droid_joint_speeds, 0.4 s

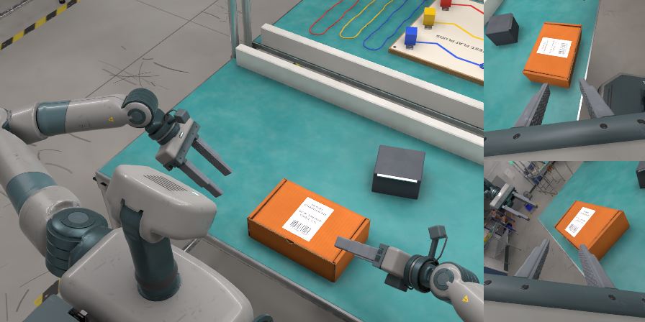R joints 92 69 -106 131 -52 20 0, 476 -119 176, 17 89 -42, 53 -44 -73, 60. L joints 69 76 -63 133 -78 57 -17, 472 229 182, 23 -63 -74, -94 -34 0, 60. Torso joints 645. Base. Camera -325 -498 1317, 55 45 -71, 60 -80 -5

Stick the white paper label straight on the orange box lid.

[0.00, 0.00, 0.00, 0.00, 0.00, 0.00, 0.00, 0.53, 0.00, 0.00, 0.00, 0.00, 0.00, 0.00, 0.00, 0.53, 0.000, 0.000, 0.000, 0.000]
